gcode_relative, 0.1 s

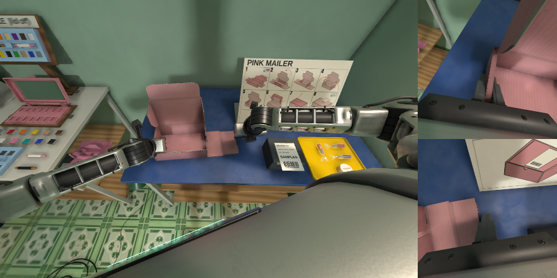R 402 -282 817, 37 -9 -93, -24 -97 0, 0. L 502 76 810, 68 -16 -72, -24 -97 0, 10. Base. Head -19 55. Camera 106 -24 1313, 54 -19 -82, -33 -95 0

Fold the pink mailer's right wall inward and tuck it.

T1 G91 G1 X-0.1 Y2.2 Z-5.9
T2 G91 G1 X0.0 Y0.0 Z0.0 A0.0 B0.0 C0.0 S8.2
